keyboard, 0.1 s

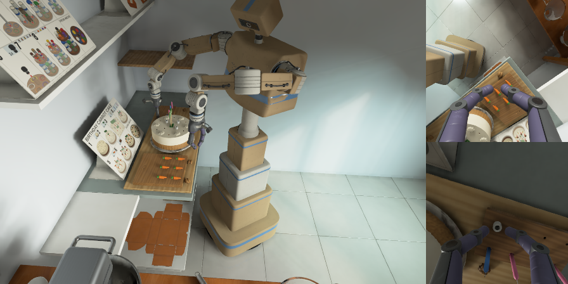R -345 992 1519, 0 100 0, -20 0 98, 26, tips 0 -22 146, 0 21 147. L -53 772 947, 0 100 0, -66 0 -75, 12, tips 0 15 146, 0 -14 147. Base. Camera 1893, 2 62 78, 100 -3 0

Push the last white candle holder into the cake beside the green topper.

R> f4 x4 L> x1
